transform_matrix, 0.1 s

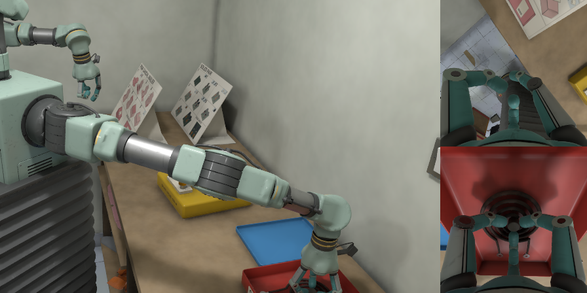R 283 -768 14, 1 2 -100, -94 -35 -1, 24, tips 0 -21 132, 17 10 132, -17 10 132. L 536 215 239, 26 0 -97, 68 -71 18, 10, tips 0 -1 147, 16 -9 108, -17 -9 108. Base. Camera -585 -945 756, 81 44 -40, 50 -86 8
right matrix: 0.348 -0.938 0.006 0.283 -0.937 -0.348 0.015 -0.768 -0.012 -0.011 -1.000 0.014; gripper: 0.024; thumb: 0.000 -0.021 0.132; index: 0.017 0.010 0.132; middle: -0.017 0.010 0.132
left matrix: 0.683 0.685 0.256 0.536 0.708 -0.706 -0.001 0.215 0.180 0.182 -0.967 0.239; gripper: 0.010; thumb: 0.000 -0.001 0.147; index: 0.016 -0.009 0.108; middle: -0.017 -0.009 0.108
base: 0.000 0.000 0.000

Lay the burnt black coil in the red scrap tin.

right matrix: 0.348 -0.938 0.007 0.283 -0.937 -0.348 0.016 -0.767 -0.012 -0.012 -1.000 0.043; gripper: 0.058; thumb: 0.000 -0.036 0.139; index: 0.037 0.021 0.145; middle: -0.036 0.021 0.145
left matrix: 0.683 0.685 0.255 0.536 0.708 -0.706 -0.002 0.215 0.179 0.182 -0.967 0.239; index: 0.016 -0.010 0.109
